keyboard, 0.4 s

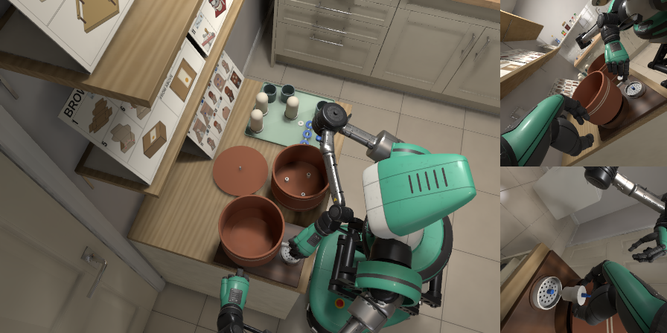R 147 1423 393, -43 87 25, -49 1 -87, 22, tips 15 21 125, 15 73 125, 6 43 66, -9 40 59, -22 40 54. L -40 1309 238, -11 95 29, -24 26 -94, 24, tips 15 -27 124, 24 -66 126, 7 -66 125, -10 -41 66, -22 -39 60. Base. Camera 1556, 0 90 43, 100 0 0

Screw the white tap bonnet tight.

R> d1 w2 q38 z4 thumb 0 -1 0 middle 0 0 6 ring -1 0 2 little 1 0 4
